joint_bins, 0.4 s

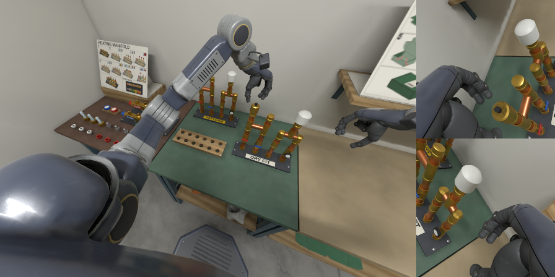R joints 53 72 -45 90 72 -95 -7, 531 -282 1104, 0 1 -100, 87 50 0, 39, tips 15 21 124, 24 74 125, 7 74 126, -10 40 66, -22 40 60. L joints 14 82 -44 71 64 -91 -1, 590 30 1139, -1 -2 -100, -71 70 -1, 43, tips 14 -18 124, 24 -76 125, 6 -76 125, -10 -40 63, -22 -39 56. Torso joints 590. Base. Head 22 51. Camera 106 27 1446, 59 24 -78, 37 -93 0

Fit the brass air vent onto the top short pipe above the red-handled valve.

128 128 128 128 128 128 128 103 128 128 128 128 128 128 128 128 128 128 128 128 128 128 128 164 121 136 152 142 112 114 116 128 128 128 128 128 128 128 128 128 128 128 129 128 128 129 128 128 128 128 128 128
